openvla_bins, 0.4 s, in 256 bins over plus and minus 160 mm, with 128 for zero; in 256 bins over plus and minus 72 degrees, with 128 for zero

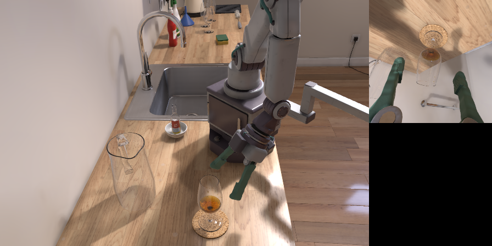R 102 139 773, -48 81 33, 33 51 -79, 100. Camera 718, -6 -81 -58

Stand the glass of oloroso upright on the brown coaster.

145 102 117 128 128 128 255
